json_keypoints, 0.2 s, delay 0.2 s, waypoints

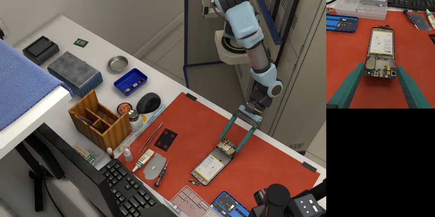R 614 -259 810, 48 -59 -65, -77 -63 1, 63. Camera 1209 -512 1892, -58 2 -81, 10 99 -5
{"arm": {"points": [556.7, -187.7, 887.8, 646.3, -232.2, 809.5, 581.8, -284.8, 809.9]}}

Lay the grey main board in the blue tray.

{"arm": {"points": [547.1, -204.8, 921.3, 629.1, -260.7, 842.9, 561.8, -303.4, 843.4]}}
